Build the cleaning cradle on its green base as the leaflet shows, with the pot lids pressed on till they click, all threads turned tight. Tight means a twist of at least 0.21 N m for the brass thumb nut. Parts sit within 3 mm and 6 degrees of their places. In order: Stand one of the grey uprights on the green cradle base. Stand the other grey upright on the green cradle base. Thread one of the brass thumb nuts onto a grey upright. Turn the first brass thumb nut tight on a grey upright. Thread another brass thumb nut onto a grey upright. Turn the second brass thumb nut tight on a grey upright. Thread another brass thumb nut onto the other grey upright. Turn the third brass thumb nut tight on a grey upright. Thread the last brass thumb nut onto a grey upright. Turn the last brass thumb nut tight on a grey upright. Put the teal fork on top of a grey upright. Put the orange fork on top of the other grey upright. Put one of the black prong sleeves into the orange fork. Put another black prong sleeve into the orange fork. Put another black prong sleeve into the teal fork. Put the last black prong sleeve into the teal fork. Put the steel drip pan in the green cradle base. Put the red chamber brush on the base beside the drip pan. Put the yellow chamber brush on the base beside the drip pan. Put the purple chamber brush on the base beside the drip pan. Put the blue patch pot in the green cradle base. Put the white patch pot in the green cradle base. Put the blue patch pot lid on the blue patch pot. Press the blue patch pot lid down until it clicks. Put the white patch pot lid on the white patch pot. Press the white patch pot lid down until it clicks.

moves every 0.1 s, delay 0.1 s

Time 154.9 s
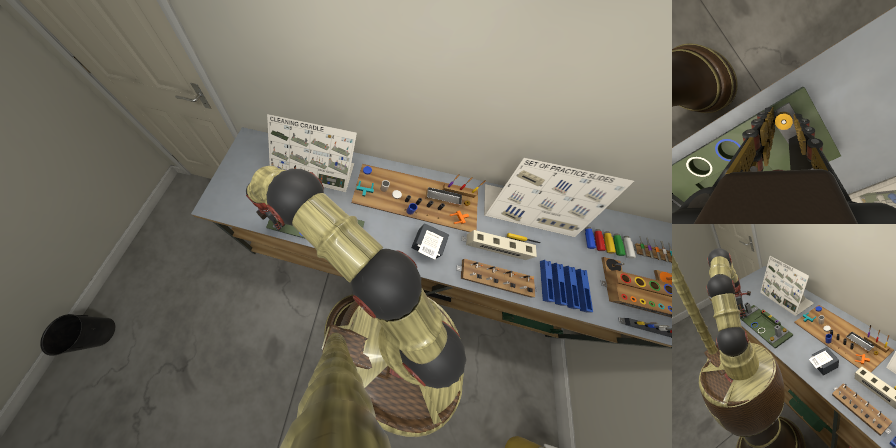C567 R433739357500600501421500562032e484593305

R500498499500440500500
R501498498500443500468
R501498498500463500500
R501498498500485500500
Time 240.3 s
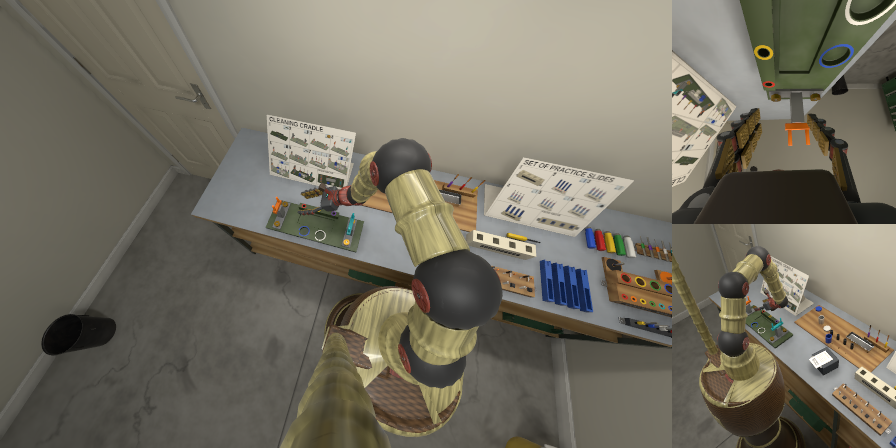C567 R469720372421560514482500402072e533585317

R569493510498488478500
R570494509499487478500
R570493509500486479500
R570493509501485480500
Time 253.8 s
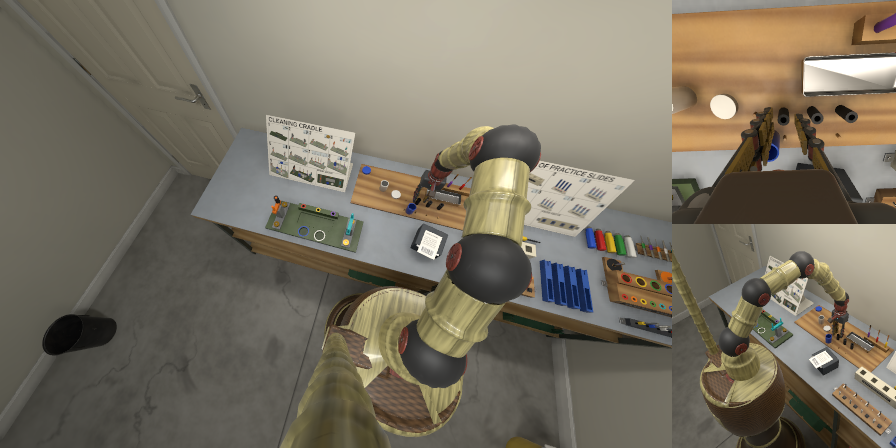C567 R604737387500600500596500473034e581586324

R501501499
hold
hold
hold
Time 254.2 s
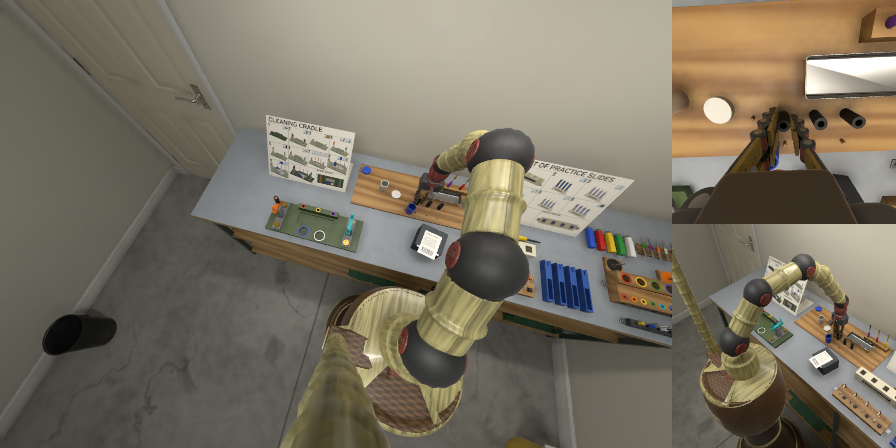C567 R604740387500600500596500473018e582588325

hold
R499481499
R497464498
R487452497
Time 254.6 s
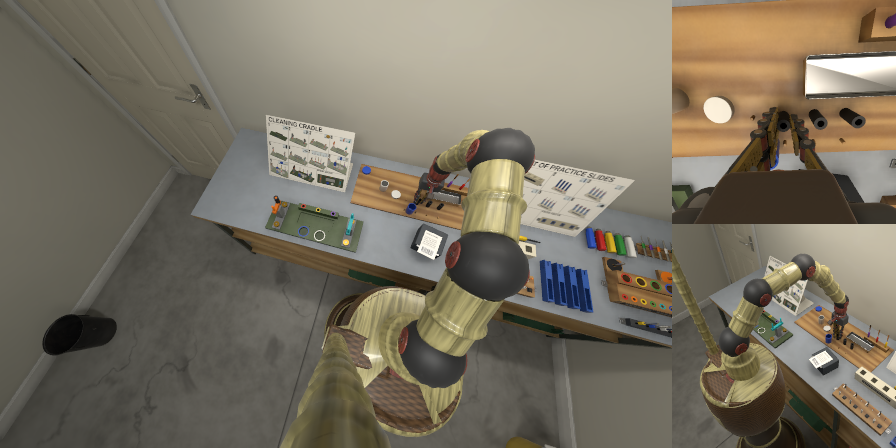C567 R603736387500600501596500473017e580583322

R474454494
R458460493
R447468493
R440477491
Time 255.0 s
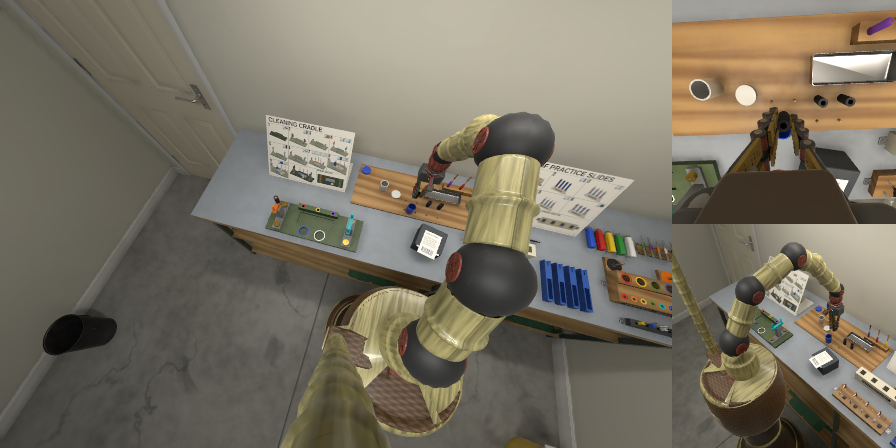C567 R594720386500600501596500473017e574572318

R438481491
R437485490
R437486490
R437487490
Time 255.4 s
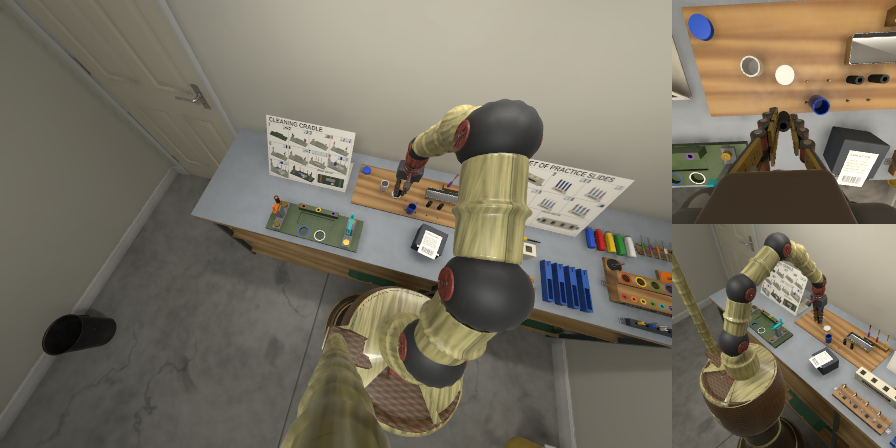C567 R569713383501600501596499473017e560564314

R437487490
R437487490
R436487490
R436486490
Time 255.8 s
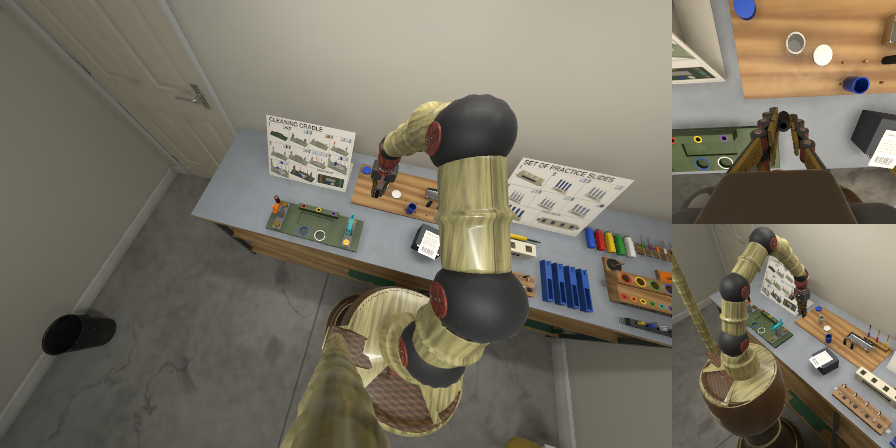C567 R540707379501600501596499473017e544558309

R436487490
R437487490
R437486491
R437486491
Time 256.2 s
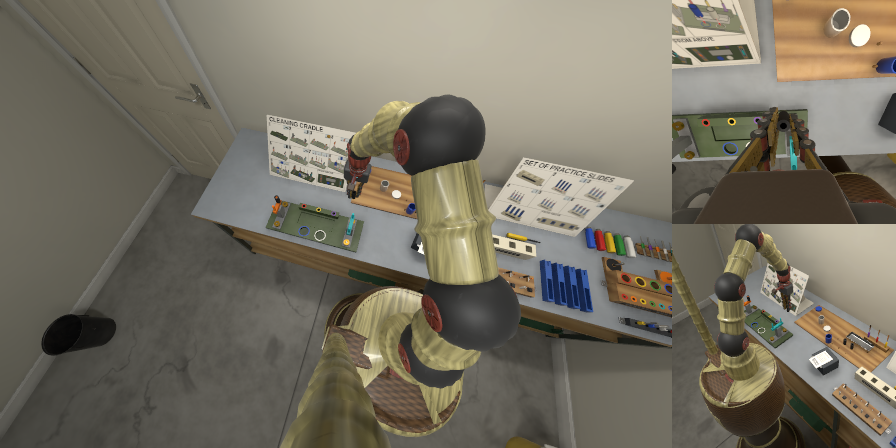C567 R518703376501600501596499473017e534557306

R436486490
R436487490
R436486491
R437487490
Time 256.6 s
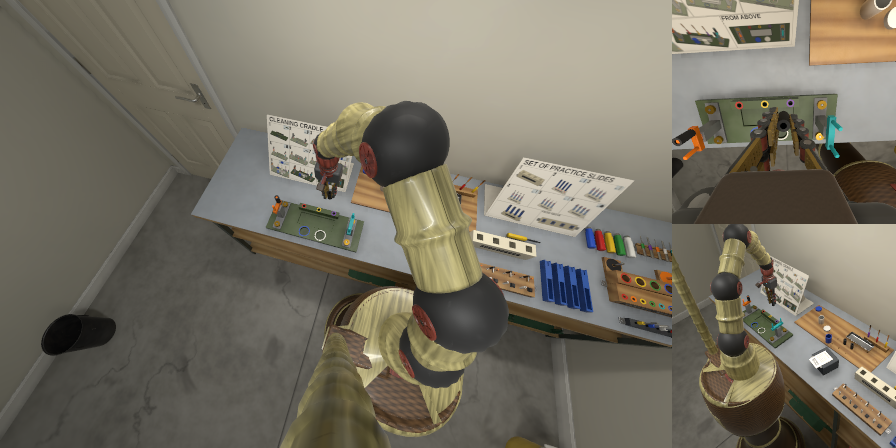C567 R492698372501600501596500473017e522556302

R437487490
R437487490
R437487490
R437488490
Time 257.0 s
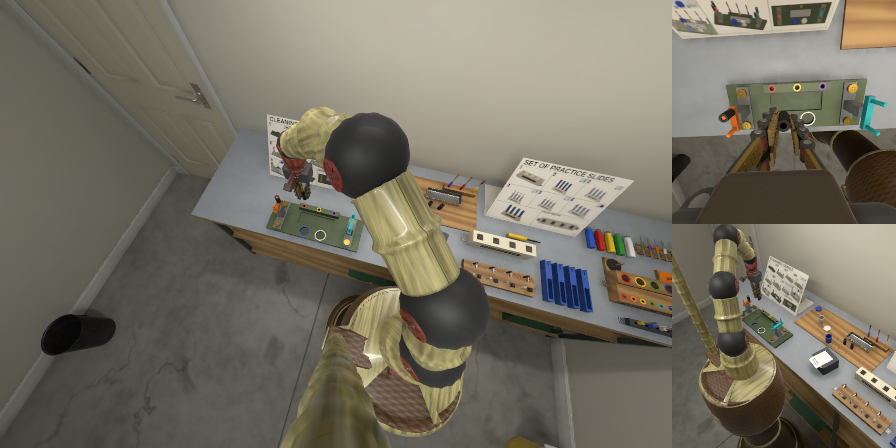C567 R463693368500600500596500473017e508559299

R439491491
R448501491
R459510493501500501500
R476517495
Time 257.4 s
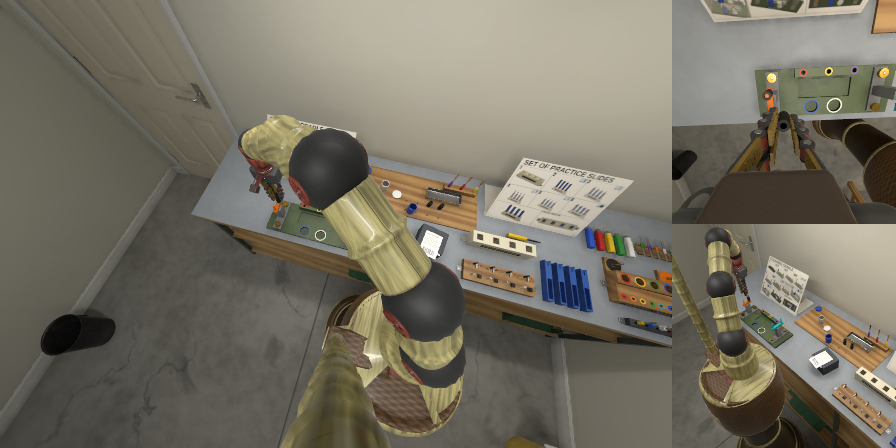C567 R440692365501600500596500473017e497565298

R490519497
R500517498
R502512499
R501504499
